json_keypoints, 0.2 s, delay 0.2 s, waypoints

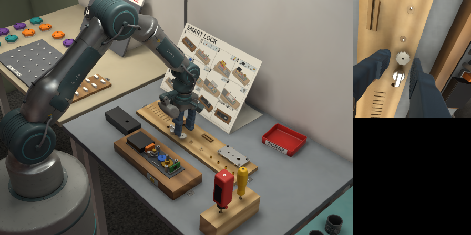R 554 -134 58, -12 2 -99, -97 19 13, 42. Camera -527 -959 1158, 63 49 -61, 61 -79 -1
{"arm": {"points": [569.4, -136.4, 176.9, 584.7, -139.6, 53.9, 524.3, -127.5, 61.7]}}

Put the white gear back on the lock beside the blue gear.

{"arm": {"points": [571.4, -136.4, 151.1, 586.9, -139.5, 28.1, 526.3, -128.0, 35.9]}}
